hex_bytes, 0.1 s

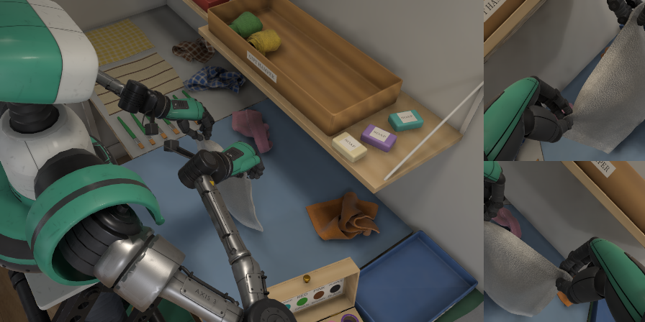R 7 838 712, 18 96 21, 60 -28 75, 0, tips 15 42 123, 21 57 126, 4 56 125, -13 52 121, -28 54 109. L -98 874 866, 26 96 8, -92 27 -27, 0, tips 16 -42 123, 21 -59 126, 4 -57 125, -12 -53 122, -28 -54 109. Base. Camera 1092, 1 75 67, 100 -1 0

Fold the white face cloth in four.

7DC87B819800800800FFF8008008008008008008008008008008008008008008007D678681D800800800FFF800800800800800800800800800800800800800800800800800800
